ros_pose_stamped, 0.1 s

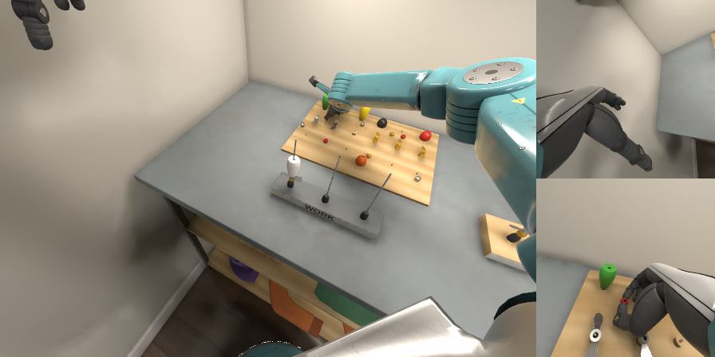R 701 -443 862, 37 8 -92, 34 -94 5, 4, tips 17 32 107, 19 57 109, 6 44 74. L 501 92 1245, 3 14 -99, -100 6 -2, 96, tips 15 12 123, 21 -106 124, 4 -106 125. Base. Head -19 50. Camera 156 -25 1320, 60 -21 -77, -33 -95 0
right_pose: {position: {x: 0.7006, y: -0.4425, z: 0.8620}, orientation: {x: -0.965, y: -0.174, z: -0.194, w: 0.008}}
right_gripper: {position: 0.0036}
right_thumb: {thumb_x: 0.0174, thumb_y: 0.0316, thumb_z: 0.1072}
right_index: {index_x: 0.0187, index_y: 0.0566, index_z: 0.1092}
right_middle: {middle_x: 0.0060, middle_y: 0.0437, middle_z: 0.0741}
left_pose: {position: {x: 0.5007, y: 0.0916, z: 1.2449}, orientation: {x: -0.685, y: 0.725, z: 0.040, w: 0.059}}
left_gripper: {position: 0.0960}
left_thumb: {thumb_x: 0.0152, thumb_y: 0.0120, thumb_z: 0.1231}
left_index: {index_x: 0.0212, index_y: -0.1057, index_z: 0.1242}
left_middle: {middle_x: 0.0041, middle_y: -0.1062, middle_z: 0.1253}
base: {forward: 0.0000, left: 0.0000, turn_left: 0.000}
head: {pan: -0.333, tilt: 0.880}

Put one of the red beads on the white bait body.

right_pose: {position: {x: 0.6921, y: -0.4337, z: 0.8883}, orientation: {x: -0.965, y: -0.176, z: -0.195, w: 0.008}}
right_gripper: {position: 0.0000}
right_thumb: {thumb_x: 0.0179, thumb_y: 0.0349, thumb_z: 0.1045}
right_index: {index_x: 0.0191, index_y: 0.0527, index_z: 0.1054}
right_middle: {middle_x: 0.0060, middle_y: 0.0437, middle_z: 0.0716}
left_pose: {position: {x: 0.5003, y: 0.0918, z: 1.2452}, orientation: {x: -0.685, y: 0.725, z: 0.039, w: 0.059}}
base: {forward: -0.0001, left: 0.0001, turn_left: 0.000}
head: {pan: -0.330, tilt: 0.880}
